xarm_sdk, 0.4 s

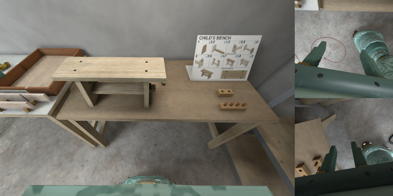R 345 -699 937, 0 1 -100, -100 1 0, 33. L 368 404 1161, 2 0 -100, -22 -97 0, 77. Base. Head 0 52. Camera 156 0 1329, 62 0 -79, 0 -100 0
right.set_servo_cartesian([345.1, -699.4, 937.4, -179.8, 0.6, -90.4])
right.set_gripper_position(254)
left.set_servo_cartesian([368.0, 403.8, 1161.4, -180.0, -0.9, -12.9])
left.set_gripper_position(595)
base.move(0.0, 0.0, 0.0)
head.move(0.1, 52.0)

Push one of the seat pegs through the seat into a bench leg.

right.set_servo_cartesian([345.8, -699.5, 867.3, -179.4, 0.2, -90.4])
left.set_servo_cartesian([368.2, 404.1, 1161.2, -179.9, -0.9, -12.9])
base.move(-0.1, 0.0, 0.0)
